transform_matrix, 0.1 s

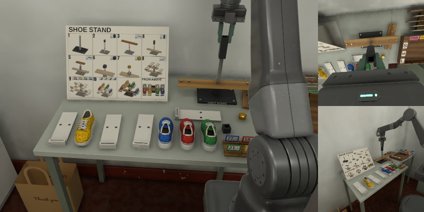R 680 40 261, 0 0 -100, -1 -100 0, 25. Base. Camera -324 223 687, 80 5 -60, 6 -100 0
matrix: 1.000 -0.010 0.004 0.680 -0.010 -1.000 0.003 0.040 0.004 -0.003 -1.000 0.261; gripper: 0.025
base: 0.000 0.000 0.000

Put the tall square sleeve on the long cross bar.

matrix: 1.000 -0.010 0.004 0.680 -0.010 -1.000 0.003 0.040 0.004 -0.003 -1.000 0.252; gripper: 0.014
